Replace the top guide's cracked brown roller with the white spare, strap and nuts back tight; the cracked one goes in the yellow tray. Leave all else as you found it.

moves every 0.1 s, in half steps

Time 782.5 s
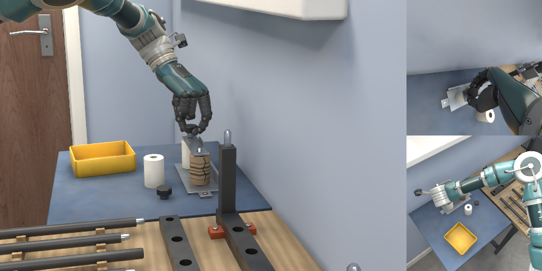C517 R492574512500600500587500450021t515530624i523565624m506565624r490540560l479540555e440495452

R500496500500420500500
R500496500502420500500r500501498l500501498
R500498500502420500500
R500496502502418498500
R498496502502418498500r499501499l500501498
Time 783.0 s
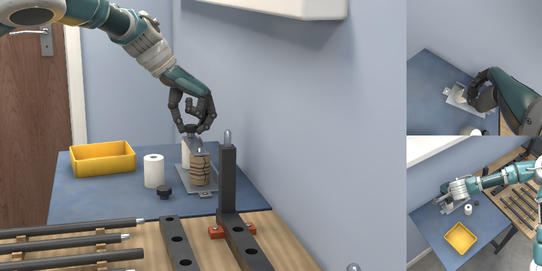C517 R492573512499600499598501521021t516529624i523565624m506565624r490541558l478541552e435501433

R498496502502420500500
R500496502502422500500e490540461
R498496502502424500500m500487495r500501499
R498496502504426500500
R498496504504428500500
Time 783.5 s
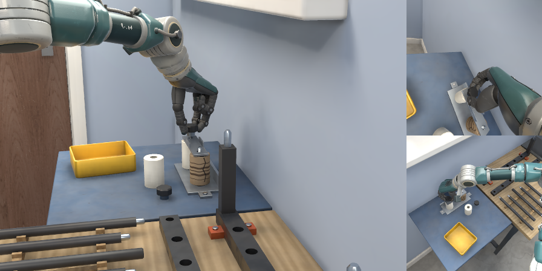C517 R492573512499600499561501579021t516530624i523565624m506565624r490542556l478542551e433510425

R498496504502426500500
R498498504502422500500e520516522
R496496504504440500500e516500525
R496494504504470500500
R496490504
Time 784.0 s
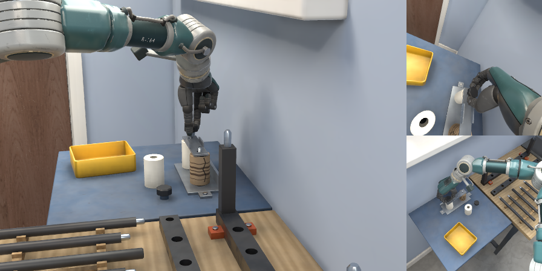C517 R492573511500600500512500599021t516529624i523565624m506565624r490542556l478542551e437512429

R496488504500500500500
R496488504
hold
hold
hold
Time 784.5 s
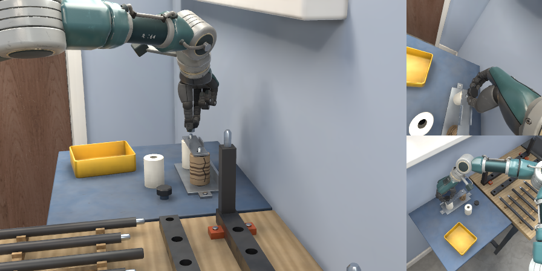C517 R492572512500600500512500599021t516530623i523565624m506565625r490542556l478542551e437512429

hold
hold
R496498500
Rt501530487r500501500
hold
hold
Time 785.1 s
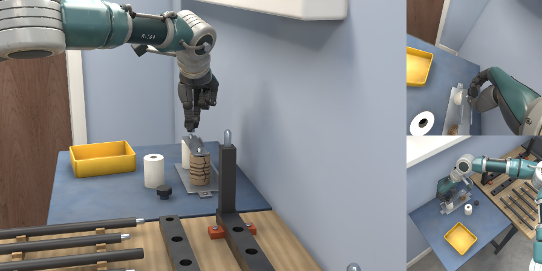C517 R492572512500600500512500599021t514530623i523565624m506566625r490543556l478542551e437512429

R496480504500510500500t502528489i499488496
R493464513500522500500t502524491i499489497m499488495
R487468535500530498500t502522492i499490497m499489495
R483490560498534498500t502521493i499491498m500490496e503454532
R481520578498538500500t502519493m500490496
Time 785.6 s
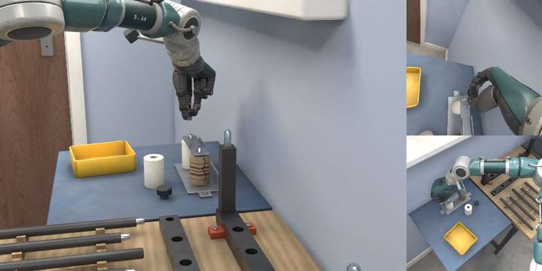C517 R490567521500600500535500594021t514530623i524566625m506566625r490543556l478542551e436505431

R481546584500538500500t502518494i499492498
R481568576500538500500m500490496
R484578564500538500500t502517495m500491497
R488576543500536498500e506454608
R492568525500532498500e504472592
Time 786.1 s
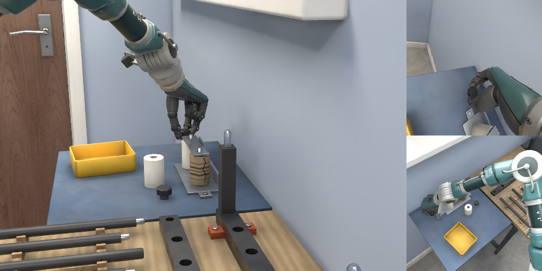C517 R487585538500600499563500577022t514530624i524566625m507566625r490543556l478542551e439491456

R493558511500528500500e509500557
R494546505502524500500e518526518
R496530500502516500500e518534496
R498512500e512520495
R498502502500502498500e504508500
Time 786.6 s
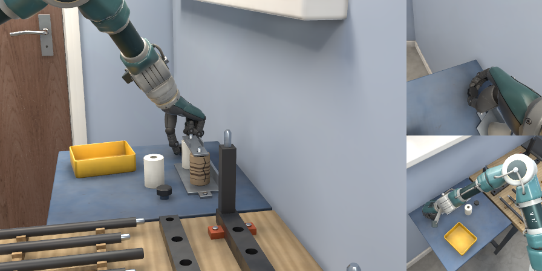C517 R486593539500600501574500568021t514530624i524566625m507566625r490543556l478542551e442494462

Re502504502
hold
hold
Rt501509498i499496499m500496499
R498500500t500501500i500499500m500499500e503510494
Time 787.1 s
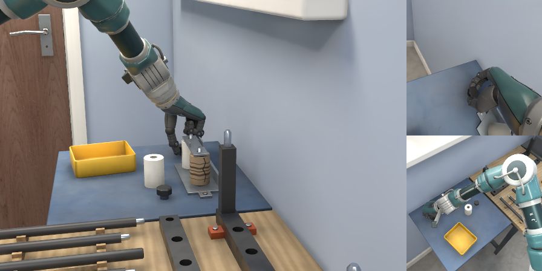C517 R486593539500600500574499567022t514529624i524566625m507566625r490543556l478542551e442494462

Rt500499500i500501500m500501500e505512490
Rt500499500i500502500m500502500
Rt500499500i500503500m500503500
Rt500498500i500503500m500503500
Rt500494500i500505500m500505500r500499502l500499503
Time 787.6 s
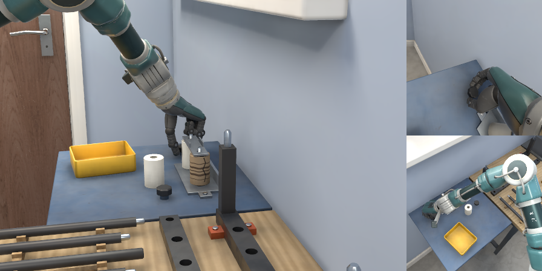C517 R487594539500600500574500567029t514526624i524569625m507570625r490543556l478542551e442495461

Rr500498506
Rt501495500r500499505l501498506
Rr500499503l500499503
R496498500r500500502
R496496500r500500502l500500502e503510494
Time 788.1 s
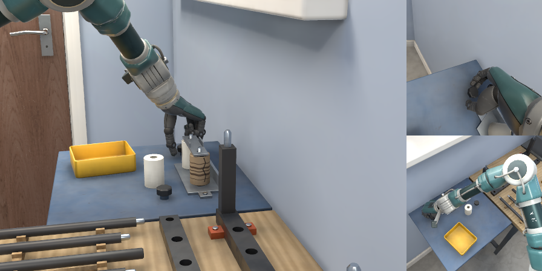C517 R486594539500600500574500567038t515520624i524573625m507573625r490541562l478540556e442495461

R498484498500502500500t500499500i499502500m500501500r500500502e500508482
R498466496500506500500r500500502e498504474
R501444484500512500500r500500502l501500502e489494463
R505430463498518500500e480482452
R509428441498522500500r500499501e471478440
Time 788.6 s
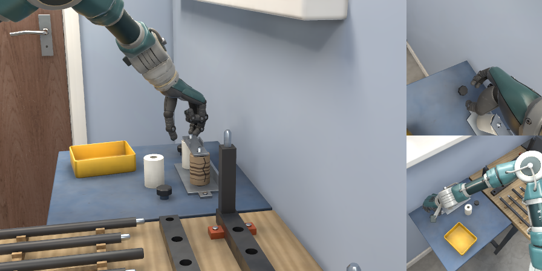C517 R488581533500600500581500559040t515520624i523575625m507574625r490541565l479539559e440494452

R513432425500524500500r500499501e468484433
R516442414500524500500
R520450410500524500500
R518464410498524500500
R518478410498524500500
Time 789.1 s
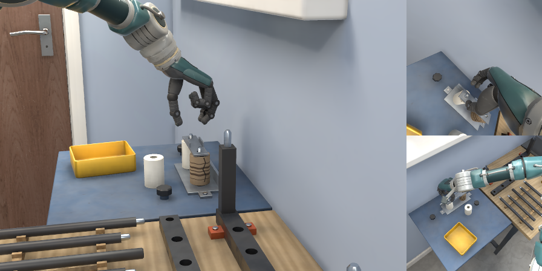C517 R493568510500600501592500540040t515520624i523575625m507574625r490540566l479540559e431493433

R515500426498524500500
R510526453498524500500
R502542478498522500500
R499544492498516500500
R498532498500510498500
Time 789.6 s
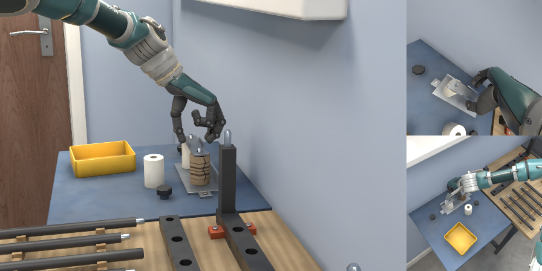C517 R495576501500600500597500522040t515520624i523575625m507574625r490540566l479540559e430496429

R498514500500504498500
R496502500
hold
Rt500504500i500496500m500495500
Ri500490500m500491500
Rt500504500m500496500
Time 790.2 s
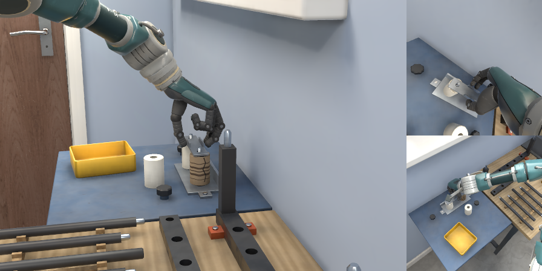C517 R495577501500600500598500521033t515522624i523570625m507570625r490540566l479540559e430496429

Rt500503500i500496500m500495500
Rt500499500i500501500m499500500
Rt500506499i500498499m499496499r500500499l500500499
Rt501515497i499493499m500494498r500500497l500500497
Rt502521495i499490498m500491497
Rt502519495r500500497
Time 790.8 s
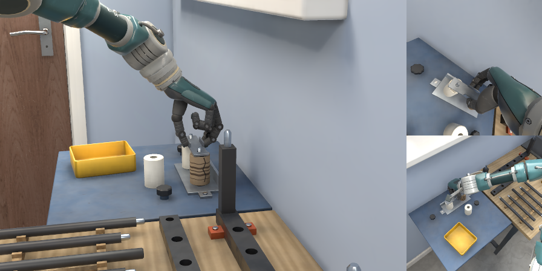C517 R495577501500600500598500521025t515526624i523566625m506566625r490540563l479540557e430496429

Rt502520494i499489497m499489496r500500497l501501498
Rl501501498
Rr500500497l501501498
Rr500500497l500500498
hold
R498496500r500501498l500500498
R496478500
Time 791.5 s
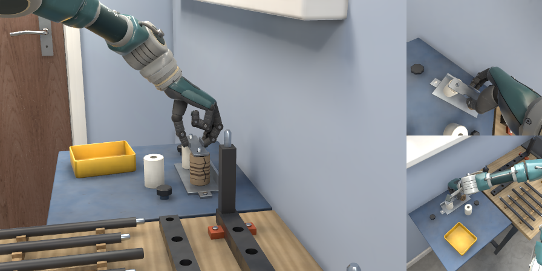C517 R495577501500600500598500521025t515526624i524565625m506565625r490540558l479540553e430496429

R494454499
R483440489i499489497r499501499l500501499
R470438477
R450456456
R435476444r500501499
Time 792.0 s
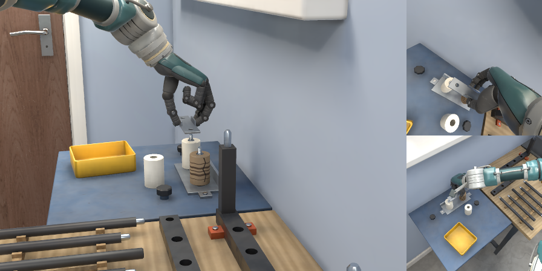C517 R489564495501600500598499521025t515526624i524565625m506565625r490541557l478542551e422496420

R437498447
R450510460e473578440
R459516468e478578454
R457522470e467538463
R453532466e451480474
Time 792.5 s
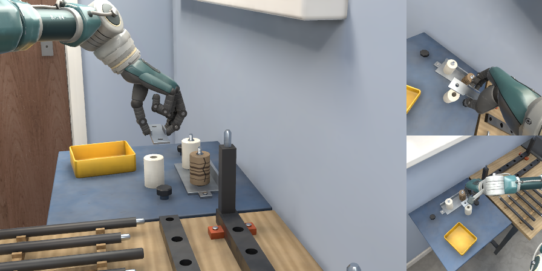C517 R476567484500600501598500521025t515526624i524565625m506565625r490542556l478542551e413512405

R450542460e442448483
R452556458
R454574462
R465582471
R478582484500502502500
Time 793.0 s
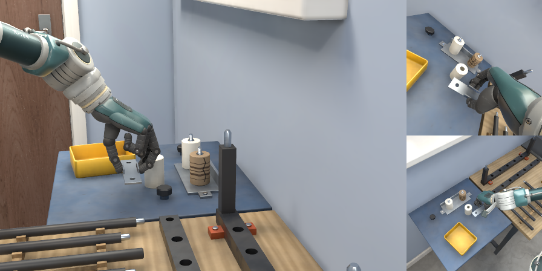C517 R464584474500600500598500521025t515525624i524565625m506565625r490542556l478542551e403504401

R490568495
R496548500
R498526500
R498510500
hold
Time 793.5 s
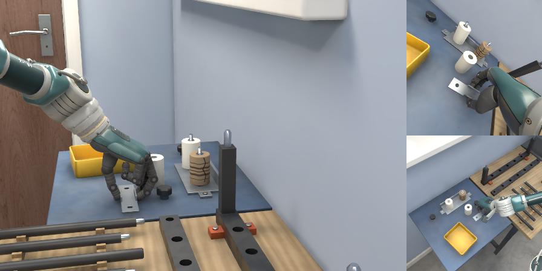C517 R463595474500600501598500521025t515525624i524565625m506565625r490542556l478542551e406510401

Ri498489497m500491497r500501499
R498498500500500500500
hold
hold
hold
hold
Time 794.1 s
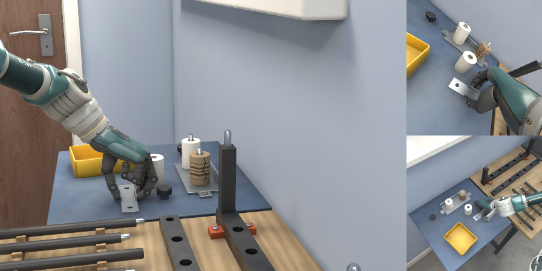C517 R463595474500600501598500521025t515525624i524565625m506565625r490543556l478542551e406509401

R498500500t501512497i499494498m500495498
R498502500t500501500i500499500m500499500
R496502500498500500500t500499500i500501500m500501500
Rt500499500i500502500m500502500
R498504500t500499500i500503500m500503500
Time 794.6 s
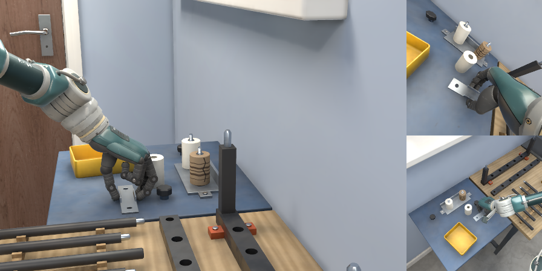C517 R463595474500600500598500521029t515523624i524566625m506567625r490543556l478542551e406510401

Rt500498500i500503500m500503500
Rt500494500i500509500m500508500r500499502l500499502
Ri500511500m500509500r500498506l500499503
Rt500493500i500510500m500509500r500499505l501497504
Ri500507500r500499503l501499505
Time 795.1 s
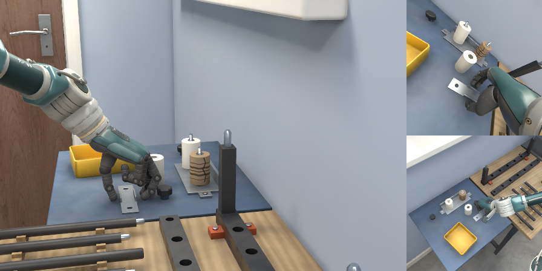C517 R463595473500600500598500521044t515517624i523575625m506576625r490541561l479539555e406510401

Rt500496500i500505501r500500502
R498500502t500503500i500502500r500499505l500500504
R498490502r500500502l500500502
R498470502500502500500t500501500i500502500m500501500r500500502
R504446504t500496500i500503500m500503500r500500502
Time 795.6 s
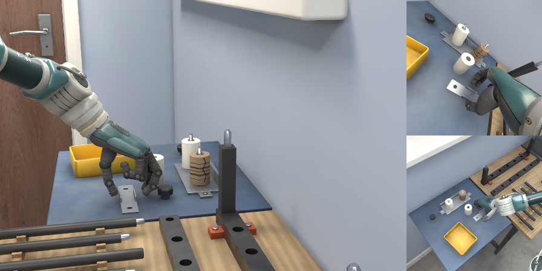C517 R463591474500600500598500520046t515518624i523578625m506579625r490541565l479539559e405508401

R515426511500504500500t500494500r500500502
R532418517500506500500
R549418526500508500500
R555432529
R547454526500504500500
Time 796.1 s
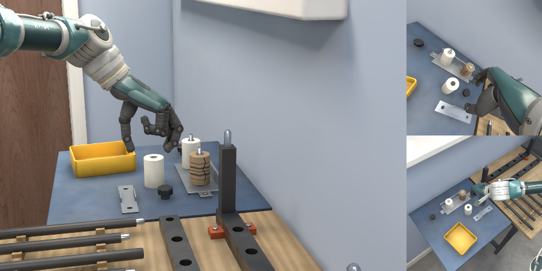C517 R475572479500600500599500515053t515513624i523581625m506581625r490541566l479539559e409511402

R538468521500504500500e541556512
R536472519500504500500e535534515
R538476519500504500500e528478526
R551480526500504498500e528422546
R561486535500506498500e533412559
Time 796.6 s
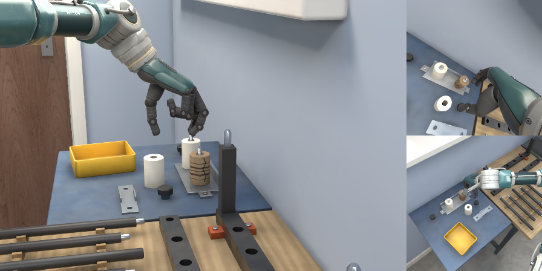C517 R487566484499600500599501511053t515513624i523581625m506581625r490541566l479539559e418510409

R559508535500506498500
R551532528502506498500
R534556517502508498500
R517570507502508498500
R504566502500506498500
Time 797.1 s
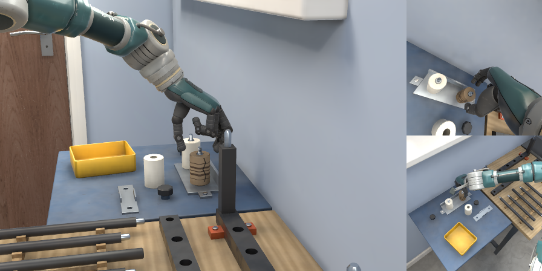C517 R497578489500600500600500505053t515513624i523581625m506581625r490541566l479539559e427501422

R500550500
R498528500
hold
hold
R496498500t500502500i500499500
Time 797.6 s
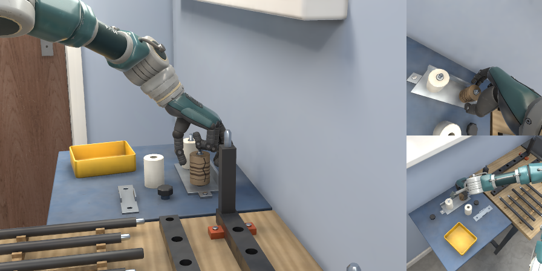C517 R497583489500600500600500504053t515513624i523581625m506581625r490541566l479539559e429503424

Rt500508500i500493500m500494500
Rt500512500i500488500m500489500
Rt500506501i500493501m500492501
Rt500505499i500499500m500499500r500500499
Rt501512497i500497499m500498498r500500497l500500498
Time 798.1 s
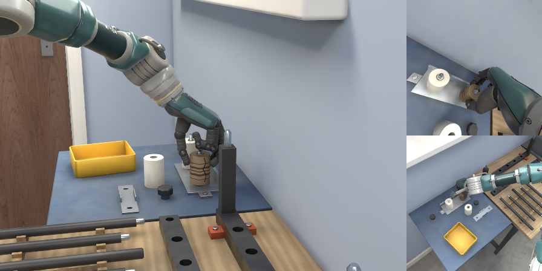C517 R497583489500600500600500504036t515522624i524572625m506573625r490541566l479539559e429503424

Rt502520495i499493498m500493497l501500497
Rr500500497
Rt501519495i499490498m500491498r500500497l501501498
Rt501519495r500500497l500500498
Rr500500497l500500498
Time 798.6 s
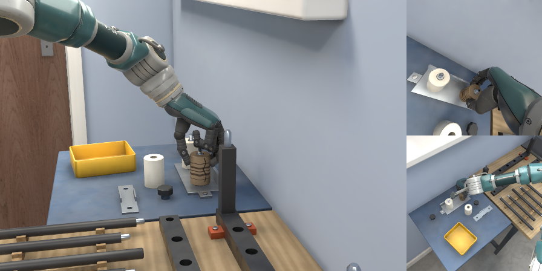C517 R497583489500600500600500504033t516524624i524571625m507572624r490540561l479540555e429503424

Rt501520495r500500497l500500498
R498482500
R498460500r500501497l500501498
R498440500
R498428500
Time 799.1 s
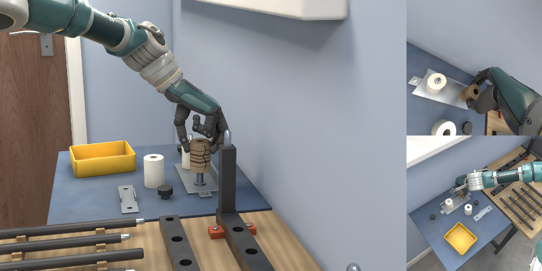C517 R497575489500600500600500504032t515524624i524570625m507572625r490541557l479541552e427501423

R498418502r499501499l500501499
R498412502
R483420510500502500500
R462434522r500501499
R439456536500504500500
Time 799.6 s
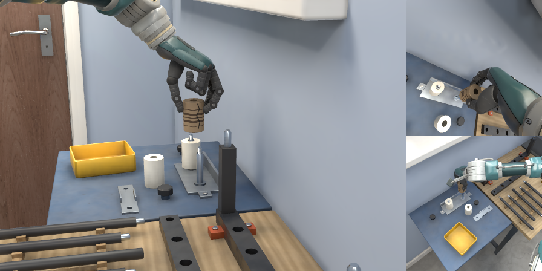C517 R492555492500600500600500503032t515524624i524571625m507572625r490542556l478542551e423494422

R420476545
R410494552498504500500
R407506555
R408518552500504502500
R410524550
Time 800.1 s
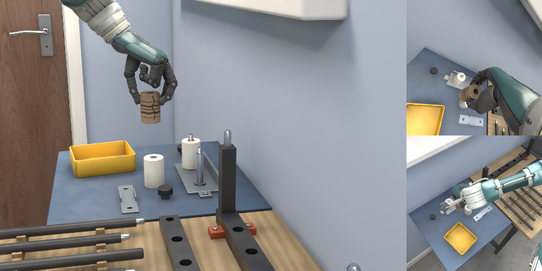C517 R469557506500600500600500499032t515524624i524571625m507572625r490543556l478542551e421485428

R412532550500502500500
R412538550500502500500
R420544547500504500500e532494561
R429548541e551526552
R448548529500504502500e554542539
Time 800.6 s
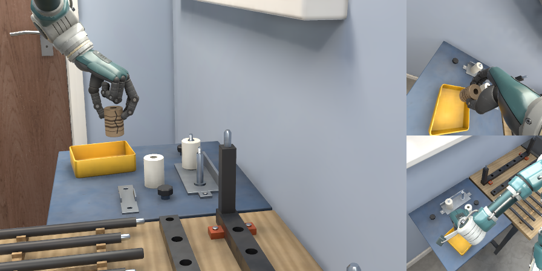C517 R449568519501600500600499497032t515524624i524571625m507572625r490543556l478542551e428481444

R467542517e545542526
R483526508e527530512
Re510514501
hold
hold
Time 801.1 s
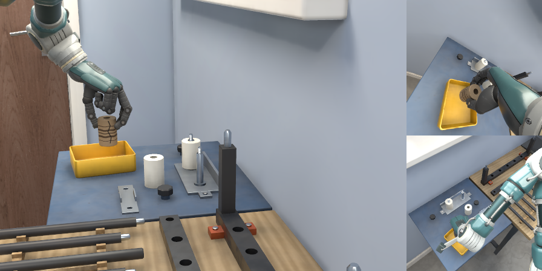C517 R446573520500600500600500496032t515524624i524571625m507572625r490543556l478542551e434487448

R498500502
hold
R498502500
R498512500
R498528500
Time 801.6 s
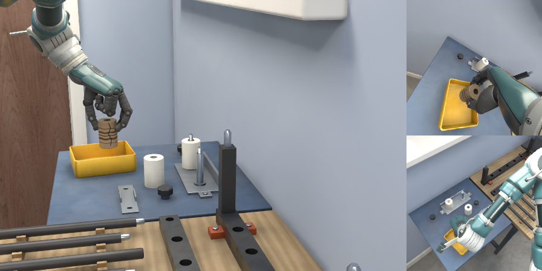C517 R446575520500600500600500496032t515524624i524571625m507572625r490543556l478542551e435487449

R498542500
R498548500
R496540500
R496528500t501513497i499494499m500494499
Rt500503500i500499500m500499500
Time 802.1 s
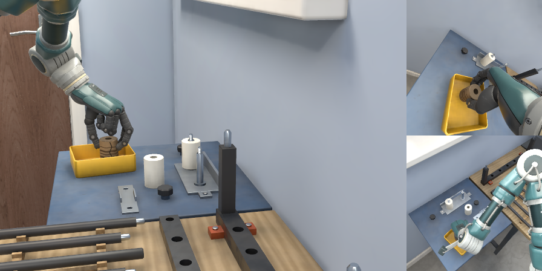C517 R446585520500600500600500496033t515524624i524571625m507572625r490543556l478542551e439491454

Rt500499500i500501500m500501500
Rt500499500i500501500m500501500
Rt500498500i500502500m500502500
Rt500498500i500502500m500502500
Rt500492500i500507500m500507500r500499502l500499501
Rt500491500i500507500r500497503l500498504
Rr500498506l500499503
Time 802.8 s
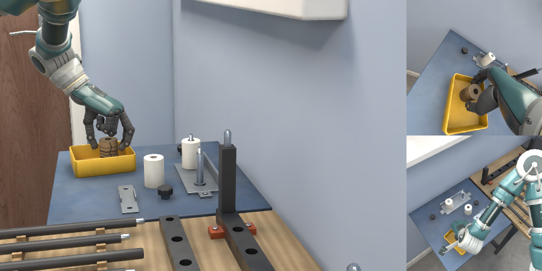C517 R446585520500600500600500496049t515516624i524578625m507580625r490541558l478540553e439491454

Rr500499504l501499506
Ri500501500r500500503
Rr500500502l501499504
Rr500500502
R498498502r500500502
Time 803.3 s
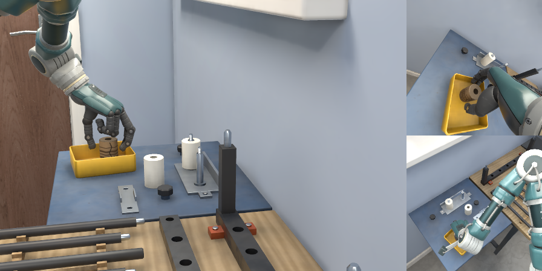C517 R446585520500600500600500496054t515512624i524581625m507581625r490540564l479539559e439491454

R498490502r500500502
R498472500r500500502
R498454498
R502438496500498500500
R509432489500496500500e471490440
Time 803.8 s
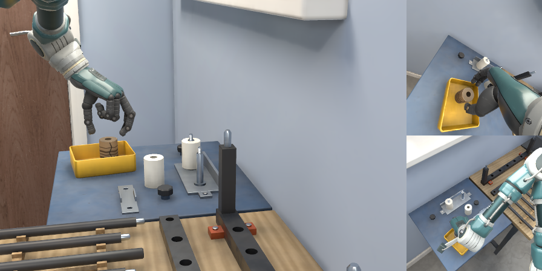C517 R447574519500600500600500497054t515512624i524581625m507581625r490540566l479539559e435488449

R526438474500494500500e471508420
R542452456500494500500e472528408
R555472441500494500500e473548402
R562490434500494500500e475566404
R566506434500494500500e478578414
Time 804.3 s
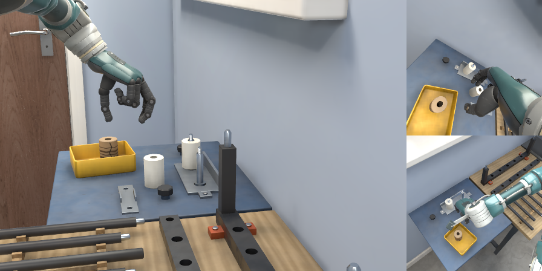C517 R460566505499600501600501502054t515512624i524581625m507581625r490540566l479539559e427496426

R564516436500494498500
R557526443500494498500
R546530452500494498500
R531530467498494498500
R516526482
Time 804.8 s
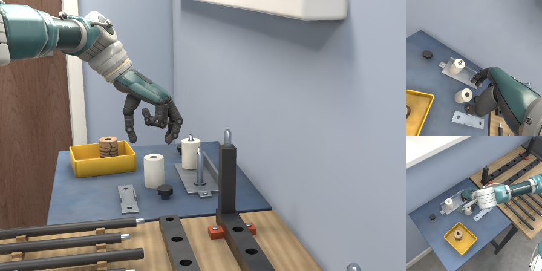C517 R473573492499600500600501508054t515512624i524581625m507581625r490540566l479539559e423514412

R505514493500498498500
hold
R496500500
hold
R498506500
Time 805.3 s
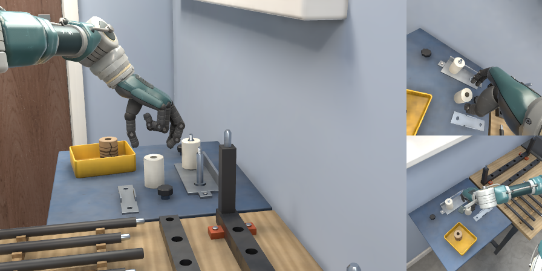C517 R474575492500600500600500508054t515512624i524581625m507581625r490540566l479539559e422516411

R496528500
R496548502
R496550502
R498540500
R496522500
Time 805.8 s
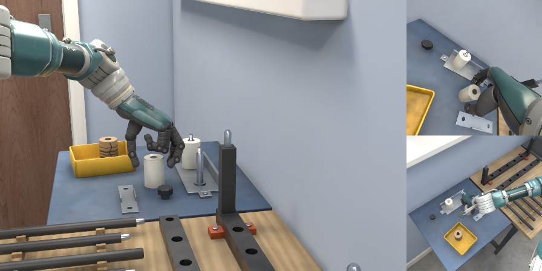C517 R473586492500600500600500508054t515512624i524581625m507581625r490540566l479539559e424517412

hold
hold
Rt500504500i500496500m500496500
Rt500510500i500490500m500491500
Rt500505500i500495500m500494500
Rt500507499i499497500r500500499
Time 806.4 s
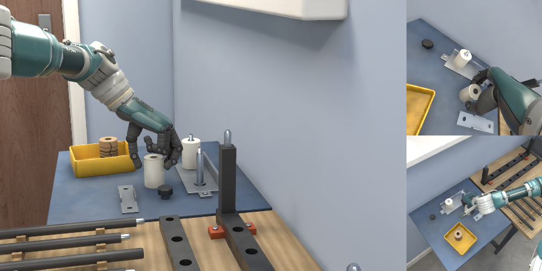C517 R473586492500600500600500508040t515519624i524574625m507574625r490540566l479539559e424517412

Rt500501500i500498500m500498500r500500501
Rt500503500i500495500m500495500
Rt500503500r500500501
Rt500501500
Rt500508499m499497499r500501499
Rt501516497i499494499m499494498r500500497l500500498
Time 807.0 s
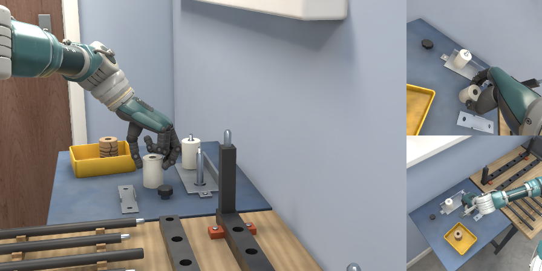C517 R473586492500600500600500508035t515521624i524571625m506571625r490540566l479539559e424517412

Rt502522495i499491498m499491497l501500497
Rr500500497
R498494500t502521494i499488497m500488496r500500497l501501497
R500476500500498500500r500500497
R504454502500496500500r500500497l500500498
